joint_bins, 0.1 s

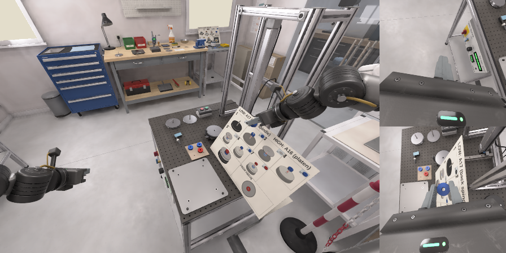R joints 106 71 -98 121 -59 -13 -60, 553 -381 1091, 61 20 -77, 31 -95 0, 30. L joints 35 53 -32 118 -69 -42 -74, 557 329 942, 65 -16 -74, -24 -97 0, 0. Torso joints 772. Base. Camera 133 -17 1477, 74 -16 -65, -21 -98 0

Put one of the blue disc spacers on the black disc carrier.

130 138 131 122 124 135 118 42 128 128 128 128 128 128 128 0 128 128 128 128
